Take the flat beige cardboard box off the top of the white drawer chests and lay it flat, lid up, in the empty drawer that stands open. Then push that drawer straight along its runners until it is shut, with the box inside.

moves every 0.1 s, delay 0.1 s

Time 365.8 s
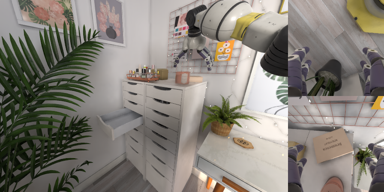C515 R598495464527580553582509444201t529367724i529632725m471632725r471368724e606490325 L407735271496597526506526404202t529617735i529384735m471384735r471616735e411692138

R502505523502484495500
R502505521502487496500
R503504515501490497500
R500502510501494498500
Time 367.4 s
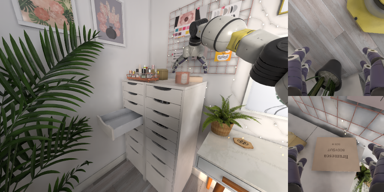C515 R600506481517579558596500472201t529367724i529632725m471632725r471368724e607498332 L407735271496597526506526404202t529617735i529384735m471384735r471616735e411692138

R503528514499500500500
R503519509
R502513507500500500500
R501507503
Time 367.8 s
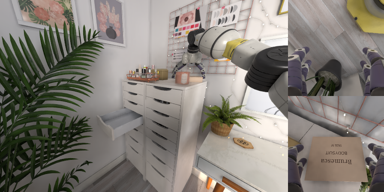C515 R601517486517581557596500471201t529367724i529632725m471632725r471368724e608504336 L407735271496597526506526404202t529617735i529384735m471384735r471616735e411692138

R500502501
hold
Rt500506505i500495504m500495504r500504504
Rt500512509i500489508m500489508r500510508
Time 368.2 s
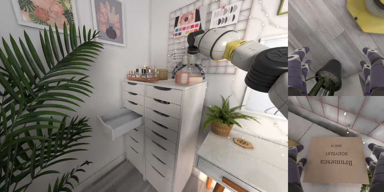C515 R601518486517581557596500472201t529367724i529632725m471632725r471368724e608504336 L407735271496597526506526404202t529617735i529384735m471384735r471616735e411692138

Rt500512508i500488508m500488508r500511508
Rt500503500i500495502m500495502r500506502
Rt500508502i500484505m500481506r500519506
Rt500519505i500467508m500463510r500536510
